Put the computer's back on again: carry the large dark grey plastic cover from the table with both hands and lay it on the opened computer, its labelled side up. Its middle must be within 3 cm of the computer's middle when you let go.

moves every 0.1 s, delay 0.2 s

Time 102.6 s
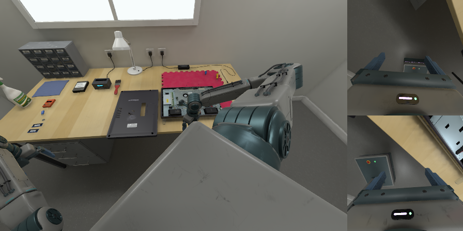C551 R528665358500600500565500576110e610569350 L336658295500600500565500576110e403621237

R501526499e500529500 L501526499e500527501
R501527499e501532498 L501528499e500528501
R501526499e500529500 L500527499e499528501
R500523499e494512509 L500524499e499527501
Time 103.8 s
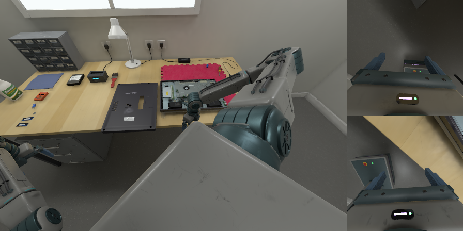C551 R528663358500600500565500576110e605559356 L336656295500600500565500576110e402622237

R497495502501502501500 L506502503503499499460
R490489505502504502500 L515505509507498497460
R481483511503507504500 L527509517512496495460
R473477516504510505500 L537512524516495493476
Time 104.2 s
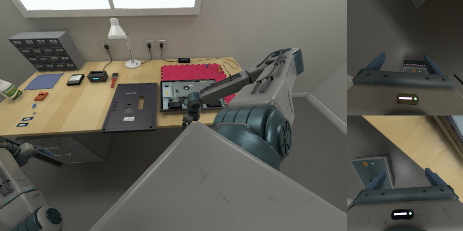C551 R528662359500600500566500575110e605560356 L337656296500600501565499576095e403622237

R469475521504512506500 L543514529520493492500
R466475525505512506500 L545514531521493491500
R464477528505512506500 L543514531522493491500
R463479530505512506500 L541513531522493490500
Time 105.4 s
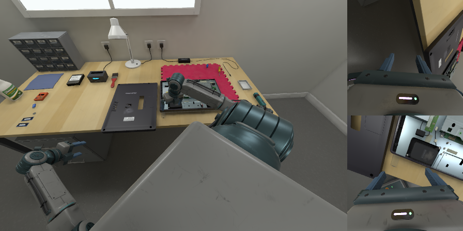C551 R495646386485598514589507545110e582618343 L373668324518573566538433564060e428642227

R460498529498511502500 L522502522522493490500
R460500527497511501500 L520502521522493491500
R460503526497511500500 L518500520522492491500
R460505525497510499500 L516500519522492491500
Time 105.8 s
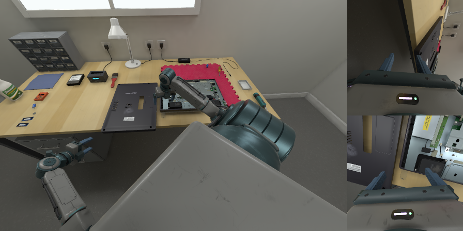C551 R484645395484598514593510535110e566627343 L379669331520555581527417549060e434644225

R460508525496510499500 L514498518522492491500
R460510524496510498500 L511498517522493491500
R461514524497510497500 L509496516522493491500
R463516523497510496500 L507496515522492491500
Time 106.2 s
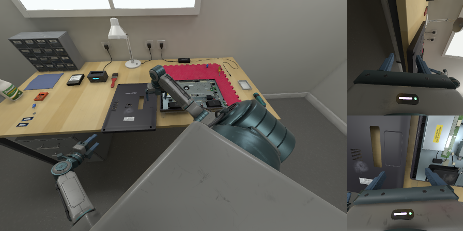C551 R472648404486598511597511523110e544631344 L385669338517532593515406530060e440646223

R468517521498510496500 L505496513520493491500
R474516518499508496500 L503496512517494493500
R483512513500506497500 L501496508512496495500
R491507507 L501497504
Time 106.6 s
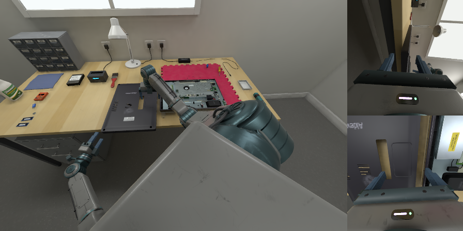C551 R459654412492599508599507511110e522628345 L387669343511506599503400505060e443646225

hold
hold
R500498499500500500500
hold
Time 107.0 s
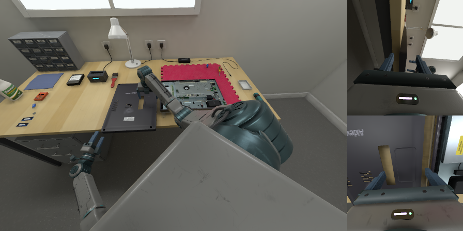C551 R457656414494599508600505508110e518627345 L387668345509500600500400500060e443646226

hold
hold
hold
R501497498 L500497498
hold
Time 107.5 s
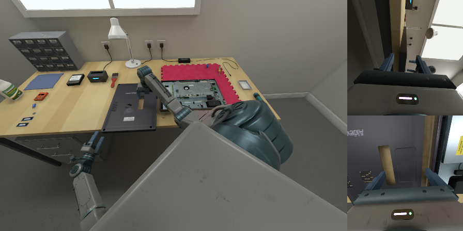C551 R457656414494600508600505508110e518627345 L387668345509500600500400500060e443646226

R501497498
hold
hold
hold
R502512501500501500500 L502499504
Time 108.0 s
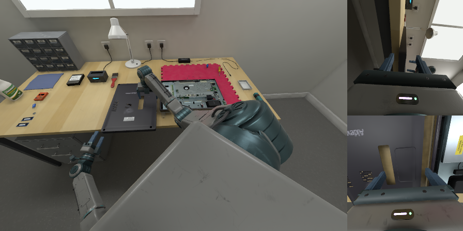C551 R457656414494599508600505508110e518627345 L387668345509500600500400500060e443646226

R504524503 L503500510
R504530502 L504500516
R503528501 L504501518
R501522499 L504501518
R501516499 L503501516
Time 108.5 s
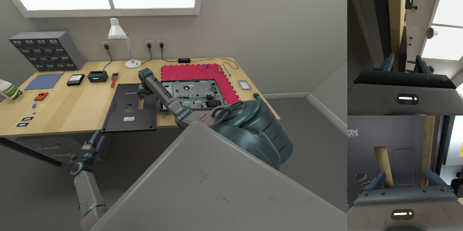C551 R458661415494600508600505507110e519628344 L388668347509500600500400500060e442645228

R500509499 L502500511
hold
hold
R501499499500500500460 L500498500500500500464
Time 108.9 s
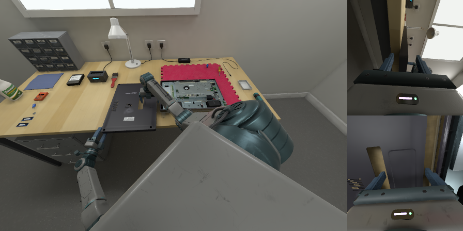C551 R458668415494600508600505507110e519630343 L389669353509500600500400500060e441642233

R501498498500500500460
R500498499500500500460
R500498499
R500498499501500500490
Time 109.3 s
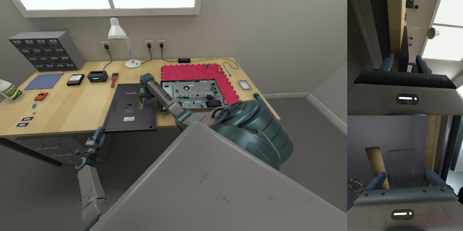C551 R458669415494600508600505507110e519630343 L389669353509500600500400500060e441642233

R500498499501500500490
R500498499501501500490
L501497499500500500496
hold
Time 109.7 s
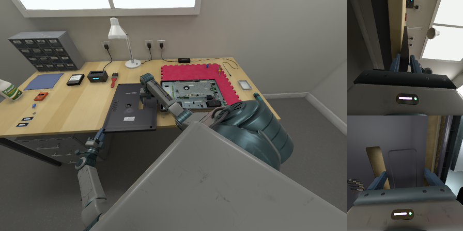C551 R458668415494600508600505507102e519630343 L389669353509500600500400500027e440642233

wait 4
R498495492 L498494493
R495492484 L495491485
R486488470500502500500 L484488474500497500500
R477486459500503500500 L472486465501494500500
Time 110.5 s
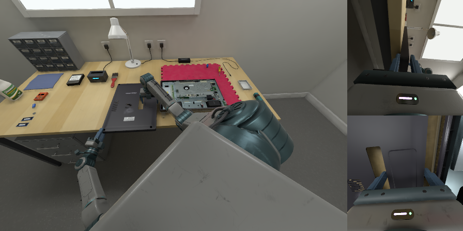C552 R458668413494600508600505507102e519630341 L388669352509501600500400501028e441643231

R467486452501504500500 L459488461501492500500
R460488452501504500500 L450490462502491501500
R454491455500505500500 L444493467501490501500
R451494459500505500500 L440495472501489501500
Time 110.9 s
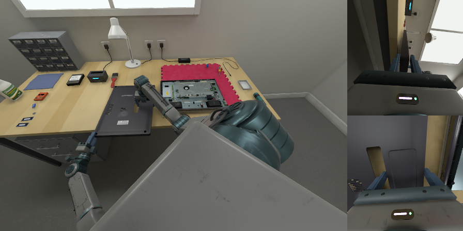C551 R450665402495600508600505504102e515634336 L379666343503501600499400501028e441645225

R449494463500505501500 L437496477501489501500
R448495466500505501500 L436498481501489502500
R447496470500506502500 L434499485501489502500
R446499473499506502500 L434501489500489501500
